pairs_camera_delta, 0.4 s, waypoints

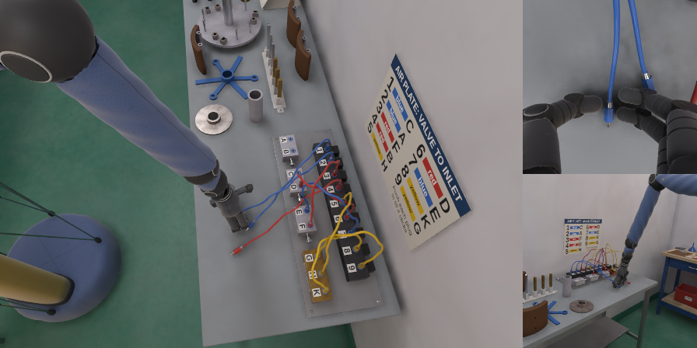R -75 130 1107, 20 41 89, 28 84 -46, 20, tips 0 -22 159, 15 21 160, -15 20 160. Base. Camera 1041, -1 -47 -88

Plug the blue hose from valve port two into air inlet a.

position x=+0 y=+0 z=+0 rotation rx=-0.2 ry=+0.0 rz=+0.1 grip=-5 thumb thumb_x=+0 thumb_y=+4 thumb_z=+0 index index_x=+0 index_y=-4 index_z=+0 middle middle_x=+0 middle_y=-4 middle_z=+0 | base forward=+0 left=+0 turn_left=+0.0
